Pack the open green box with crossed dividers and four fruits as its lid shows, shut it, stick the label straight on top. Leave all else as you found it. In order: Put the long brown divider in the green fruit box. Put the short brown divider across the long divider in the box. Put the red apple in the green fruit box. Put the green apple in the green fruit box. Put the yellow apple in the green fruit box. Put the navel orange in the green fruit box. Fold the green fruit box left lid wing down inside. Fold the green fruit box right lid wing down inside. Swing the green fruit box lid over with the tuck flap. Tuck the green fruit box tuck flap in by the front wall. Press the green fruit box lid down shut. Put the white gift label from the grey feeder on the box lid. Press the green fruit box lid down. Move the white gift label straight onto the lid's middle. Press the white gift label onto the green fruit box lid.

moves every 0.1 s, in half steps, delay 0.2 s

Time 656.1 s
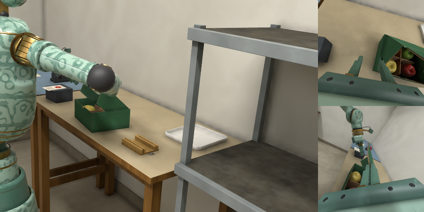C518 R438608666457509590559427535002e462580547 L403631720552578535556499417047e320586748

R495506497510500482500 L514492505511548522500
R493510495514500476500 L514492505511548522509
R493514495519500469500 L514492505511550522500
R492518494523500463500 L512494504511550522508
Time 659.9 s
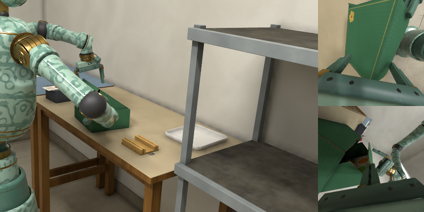C518 R435629664456488589432440458014e455604550 L428629697515598509416517449110e360569731

R513502475
R518502464
R521504459 L502500501
R518504464 L503502502
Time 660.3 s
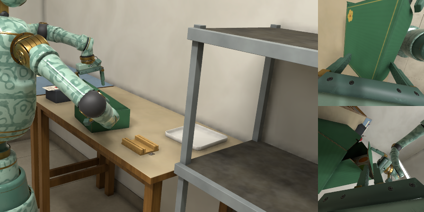C518 R437629662456489589432440459014e455602548 L429631697514599509416517449110e361571731

R511504474500500500500 L505506503
R507502486 L507510505
L508514506
L508520506
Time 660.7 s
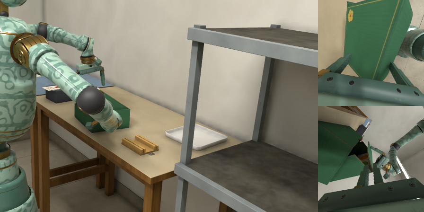C518 R441630654456489589432440459014e454598544 L429631697514599509416517449110e361571730

L508524506
L507526505
L502526501
L500526500
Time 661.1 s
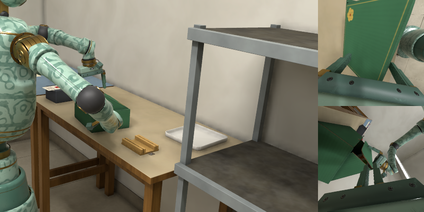C518 R441630653456489589432440459014e454597544 L430635698514599509416517449110e361574730

L498526499
L497526498
L493526495
L493522495498500503500
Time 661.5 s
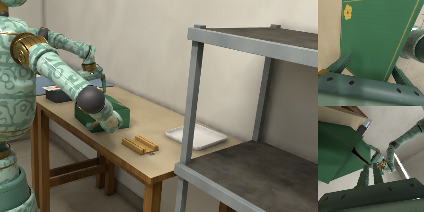C518 R441630653456489589432440459014e454597544 L430641698514599509416517449110e361578729

L492518494494500508500
L493516495492500512500
L493516495490500515500
L495516497489500516500
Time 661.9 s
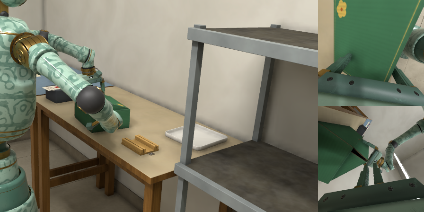C518 R441630653456489589432440459014e454597544 L429645697512599507416514448110e361580729

L497516498489500516500
L497512498491500516500
L498510499491500513500
L498508499493500510500
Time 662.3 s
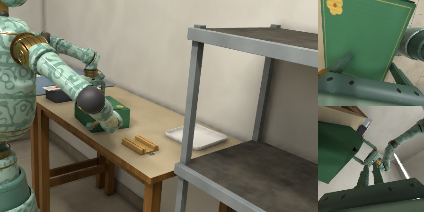C518 R441630653456489589432440459014e454597544 L428648697501600500415501448110e363582727

L498506499
L498506499498502503500
hold
L498506499498500503500
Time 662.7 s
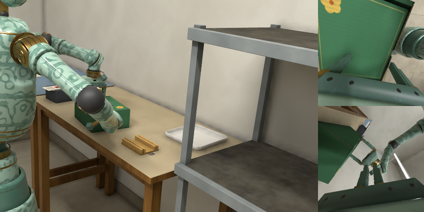C518 R441630653456489589432440459014e454597544 L428649697495600497415494448110e365583725

hold
R500498500501498498500 L498502499
R503496507501484496500 L497484501
R508492513501468491500 L493464503499498502500
R511490515499454487500 L473460515506486492500
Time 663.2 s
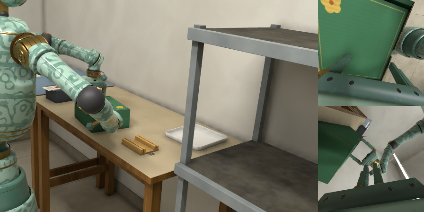C518 R441630653454489588432440457014e454597544 L428649697494600496415493448110e365583725

R513490516495444482500e536508578 L447472531514472483500
R513492516488444475500 L425496545519460476500
R516496516483448469493 L416512551522454472500
R517500514477454462500 L416518551523454470500
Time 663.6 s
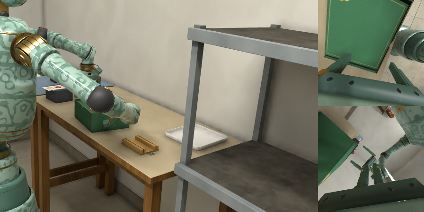C518 R444628657425498566445447436014e460600556 L420642702504600504424505436110e358577732

R518500513475460459495 L423516549526454469478
R521500512473468455500 L427514546527454468500
R523502513471474451500 L427514546529456469460
R524502514472482446500 L427512546532460468460e455526513
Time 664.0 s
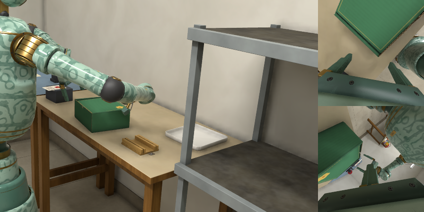C518 R448628660412531536453449428000e467596574 L403646713522594527455534418091e340575743

R527502514473488445500 L427510549536462466464e461538507
R528502512474494443500 L424510550539466464500e463546504
R530500513477498442500 L423510551544472465500e460558499
R530498516479504442500 L424506557548482465500
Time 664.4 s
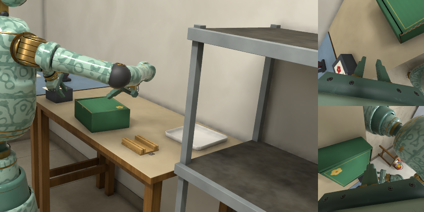C518 R454629663429569515441454433000e471585585 L387648724533576556492561422030e330580746

R530498516482508441500 L425502562551492465500e414566494
R530498513485512441500 L427498571553506469500e400542494
R530494513489514442500 L432498574555520477500e405506497
R524494512493514451500 L439498567548532487500e417476501
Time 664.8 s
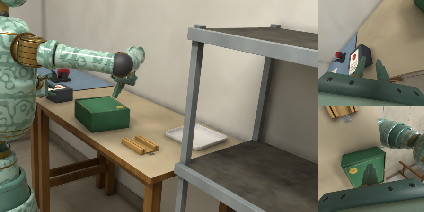C518 R461629666466594504422475442000e473576591 L371649736542541581520583447030e316593746

R518496510495512465500 L447498558539540496500e405468497
R511496505498506479500 L455500551532548503500e380466483
L458502544525552510500e374458471
L459504538520556516500e382452462
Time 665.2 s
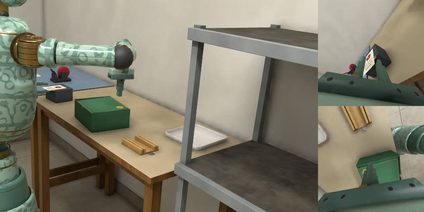C518 R466628668499600501413499451000e473570596 L358649751565510575518594472030e295590746

L461508536516558523500e402456459
L464510531510550524500e424464462
L470508526507540522500e450478470
L481504516504526515500
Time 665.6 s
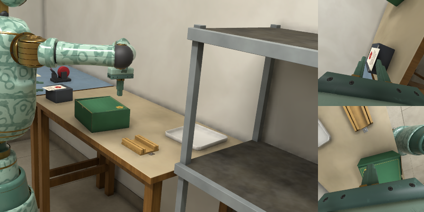C518 R466628668500600500413501451000e473569596 L349651760589512545496598482030e270581739

L493500507
L500500500501502503500
hold
hold
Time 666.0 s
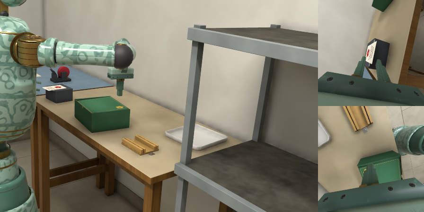C518 R466628668500600500413500451000e473569596 L346652762593519531485598485030e263578735

L500498500
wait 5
L501500498
hold
hold
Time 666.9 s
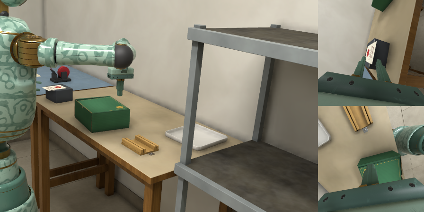C518 R466628668500600500413500451000e473569596 L346652762593519531485598485030e263577735

L503500499
L517502497
L532504496e518510513
L537506499e519516511
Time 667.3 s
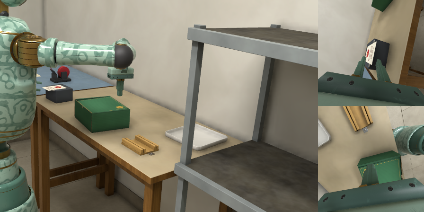C518 R466628668500600500413500451000e473569596 L347652762593519531485598485030e264578735

L532506503500500500494e516514509
L524504504e514510507
L518504505e513510506
L512500504e508506503
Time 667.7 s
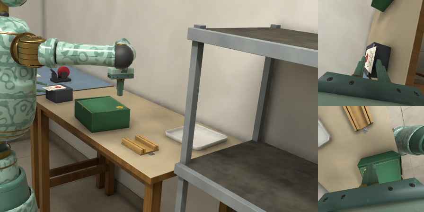C518 R466628668500600500413500451000e473570596 L354654762593519530485598485024e268580738

hold
hold
L498500499500500500476
L498500499
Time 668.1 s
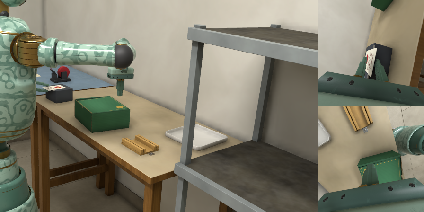C518 R466628668500600500413500451000e473569596 L356654763593519531485598486024e269581738

hold
hold
R500500500
hold
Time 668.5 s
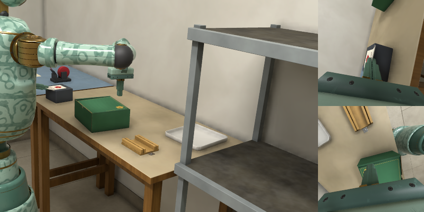C518 R466628668500600500413500451000e473569596 L356653763593518531486598486000e269581738

hold
L500490500
L498474499e474492485
L498458499e464488478
L497452498e464482478
L500440500
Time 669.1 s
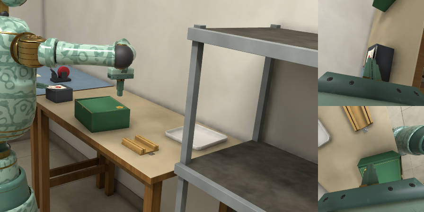C518 R466628669500600500413500451000e473570596 L356651763593519531485598486000e267580737

L505432496
L522444479500502500500
L541462458501504498500
L556482447501506498500
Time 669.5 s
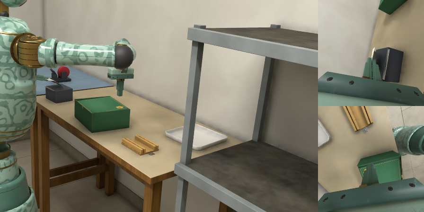C518 R466628668500600500413500451000e473570596 L357638763593519531485598485000e258576731

L563496444500506500500
L564498442498506499500
L562500438
L562500438500504500500
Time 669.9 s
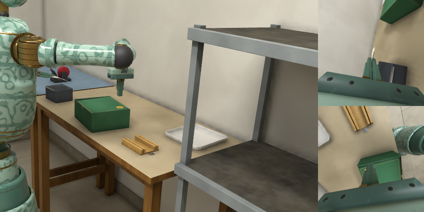C518 R466628668500600500413500451000e473570596 L366633754594519528484598486000e261577734

L563500441500506500500
L563500441501506498500
L561500440500504500500e571524527
L563498441500504500500e575522525
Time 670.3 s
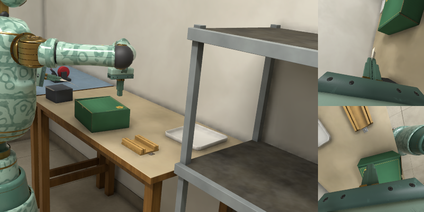C518 R466628668500600500413500451000e473570596 L382634739595519524484598486000e273582740

L563498441500506500500e577526519
L562500438500506500500e577528515
L563498441500506500500e581528510
L563500441500504500500e581528505
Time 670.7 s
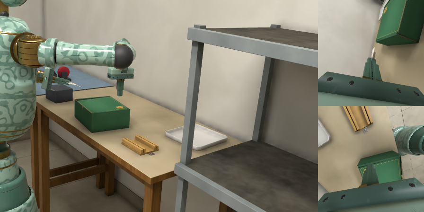C518 R466628668500600500413500451000e473570596 L394634728596519521484598487000e289587745

L561500440500504500500e582530498
L561498440500506500500e579526494
L561500440500506500500e580526490
L563500441500504500500e579526484
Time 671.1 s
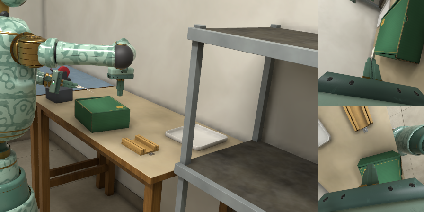C518 R466628668500600500413500451000e473569596 L409634713597519517483598488000e307594746

L561498440500504500500e578524479
L561498440500506500500e576520475
L559500443e570518473
L546498454500504500500e556512475
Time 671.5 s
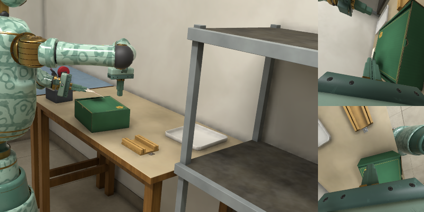C518 R466628668500600500413500451000e473570596 L423634700597519513483598489000e325599743

L532498468e537506482
L516500484e518504491
hold
L498500499
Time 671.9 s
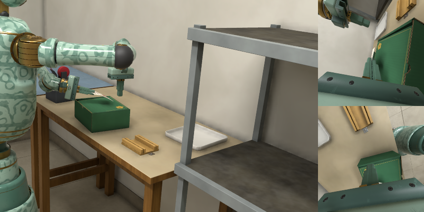C518 R466628668500600500413500451000e473570596 L434634690598519510482598489000e337602737

L498498499
hold
hold
R491504516 L497512501
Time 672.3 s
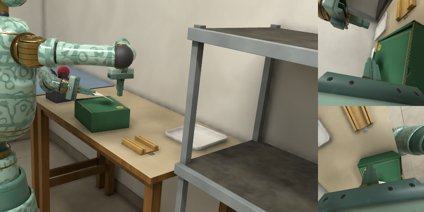C518 R466628668500600500413500451000e473570596 L434634689598519510482598489000e338603737

R479508537 L497524501
R468514560 L496532502
R460518579 L494532501
R457520587 L496528499
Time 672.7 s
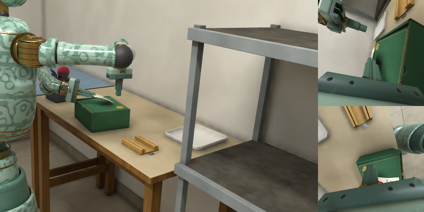C518 R464629674500600500413500451000e472570600 L434638689598519510482598489000e337604736

R455522586500500500500 L496522499
R462530573 L497520498e502506497
R471536556 L497516498
R483542532
